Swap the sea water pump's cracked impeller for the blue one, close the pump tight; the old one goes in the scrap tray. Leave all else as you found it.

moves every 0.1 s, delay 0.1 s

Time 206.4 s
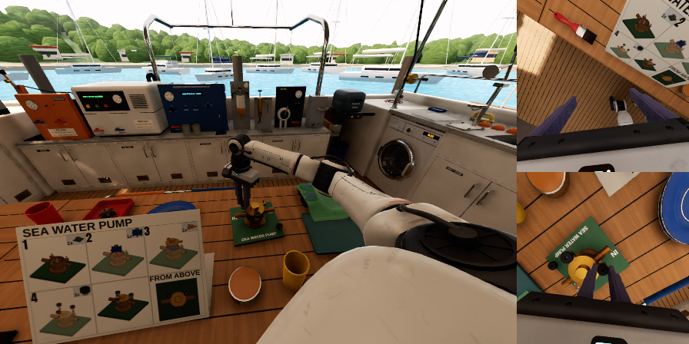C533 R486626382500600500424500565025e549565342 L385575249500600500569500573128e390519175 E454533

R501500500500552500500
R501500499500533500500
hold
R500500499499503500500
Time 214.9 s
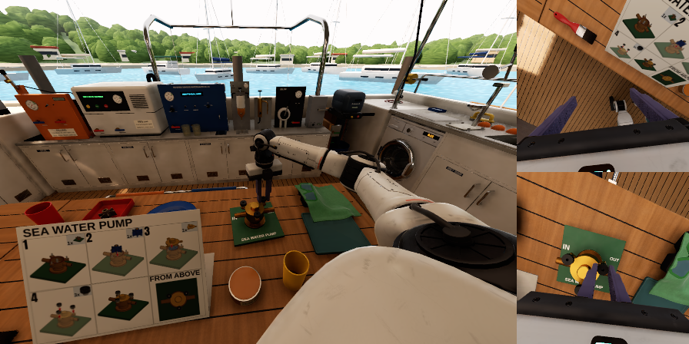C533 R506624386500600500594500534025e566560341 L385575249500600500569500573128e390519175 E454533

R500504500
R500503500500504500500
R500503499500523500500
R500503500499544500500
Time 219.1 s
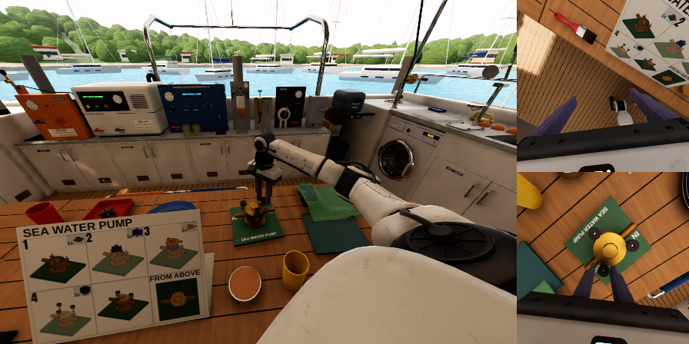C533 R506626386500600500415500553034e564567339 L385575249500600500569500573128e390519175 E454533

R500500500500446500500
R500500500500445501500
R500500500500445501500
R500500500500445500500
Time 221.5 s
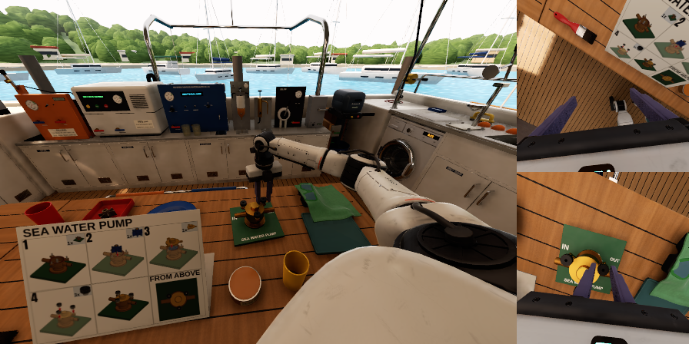C533 R506625386500600500594500534031e566560341 L385575249500600500569500573128e390519175 E454533

hold
hold
R500500500500504500500
R500500500500524500500
R500500500500544500500
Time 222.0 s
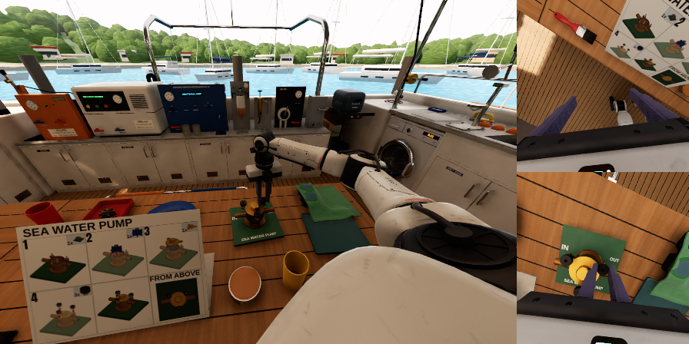C533 R506625386500600500595500532025e566560341 L385575249500600500569500573128e390519175 E454533

R500500500500553500500
R500500500500555500500
R500500500500555500500
R502500500500555500500
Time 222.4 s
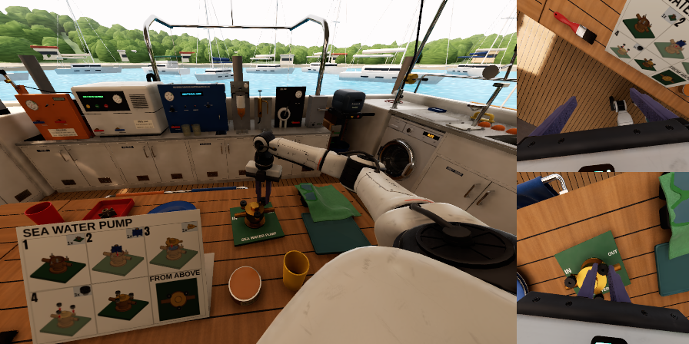C533 R506625386500600500591500459025e566561341 L385575249500600500569500573128e390519175 E454533

R502500500500555500500
R502500499500555500500
R502500499500555500500
R503500499500555500500
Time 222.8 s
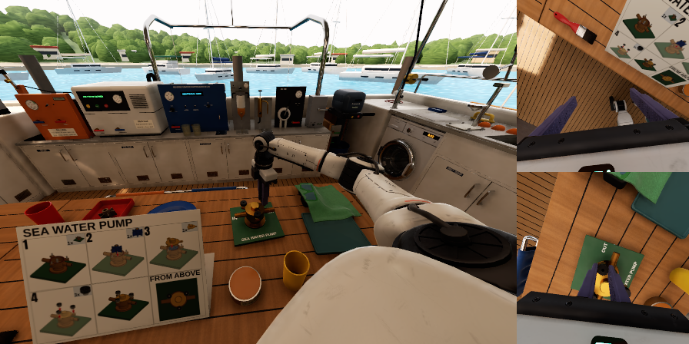C533 R506625386500600500531500405025e566562341 L385575249500600500569500573128e390519175 E454533

R503500498500555500500
R503500498500554500500
R503500498499554499500
R502500497499555499500e498507498
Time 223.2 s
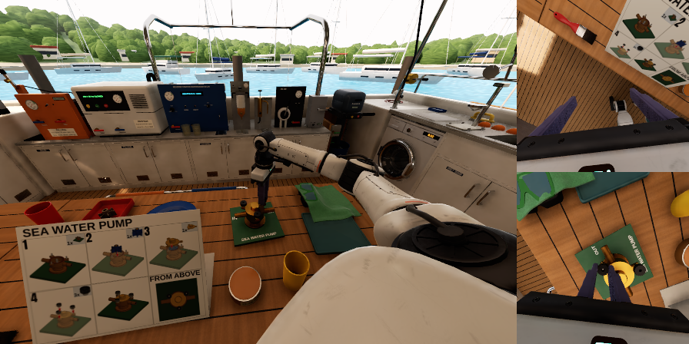C533 R506626387499600501442500419025e566563340 L385575249500600500569500573128e390519175 E454533

R502500497499555499500
R501500497499555500500
R501500496499555500500
R501500496498554500500
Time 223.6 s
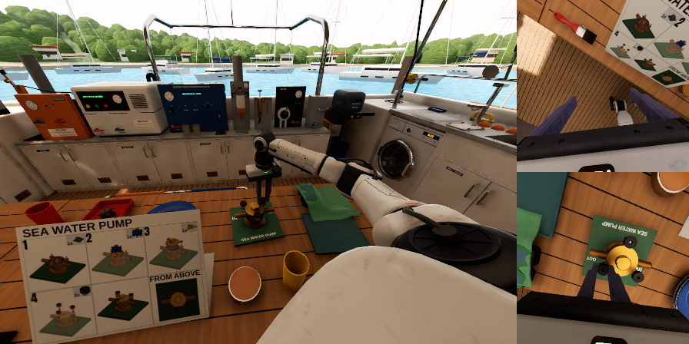C533 R506626387500600501401500489025e565566340 L385575249500600500569500573128e390519175 E454533

R500500496498554500500
R500500496499555500500
R500500496499555500500
R499500497499554501500
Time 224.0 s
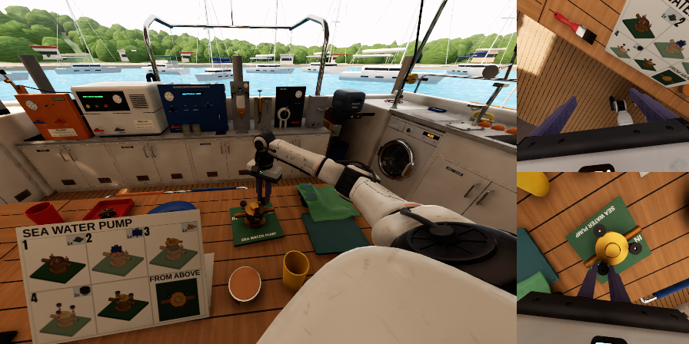C533 R506626387500600501419500559025e564567339 L385575249500600500569500573128e390519175 E454533

R499500497499554501500
R499500497499551501510
R499500497499531501500
R498500498499510500500
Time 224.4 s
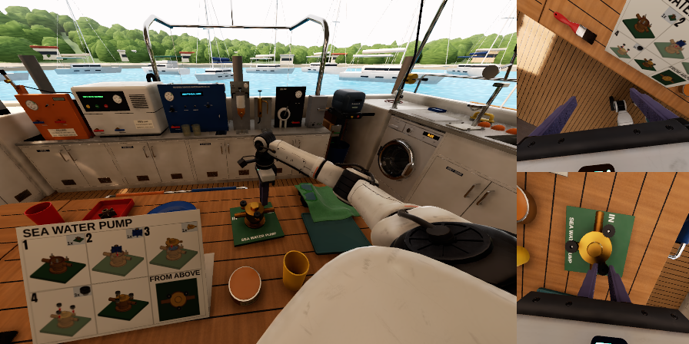C533 R507626387500600500487500599025e563569339 L385575249500600500569500573128e390519175 E454533

R499500499500502500500
R500500500500496500500
R500500500500476501500
R499499500500456501500
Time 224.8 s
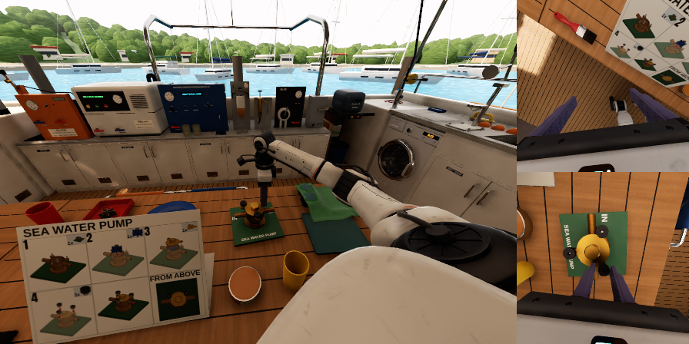C533 R506626386500600500494500600035e563570339 L385575249500600500569500573128e390519175 E454533

R500499500500447500500
R500500501500445500500
R500500501500445500500
R500500500500445500500
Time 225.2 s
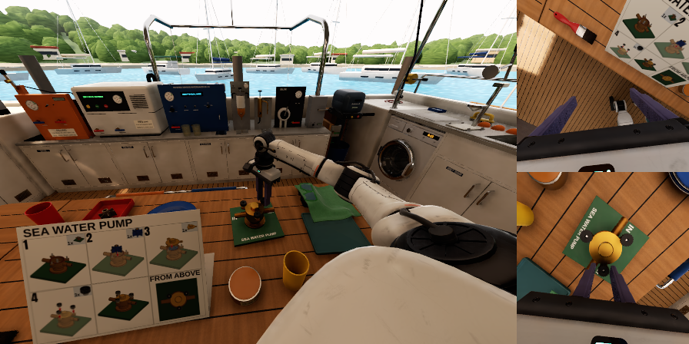C533 R506626386500600500428500569035e564567339 L385575249500600500569500573128e390519175 E454533

R500500500500446501500
R500500500500446501500
R500500500500445500500
R500500500500445500500
